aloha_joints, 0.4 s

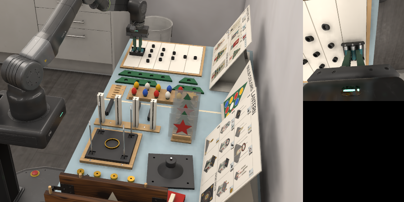R joints -68 67 42 0 72 158, 385 624 39, -1 -1 -100, -100 0 1, 16. Torso joints 433. Base. Camera 764 -1254 1041, -13 81 -57, 98 17 2
[-1.182, 1.168, 0.731, 0.001, 1.254, 2.751, 0.14, 0.433, 0.000, 0.000, 0.000]

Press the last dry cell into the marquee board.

[-1.181, 1.157, 0.729, 0.001, 1.267, 2.751, 0.14, 0.433, 0.000, 0.000, 0.000]
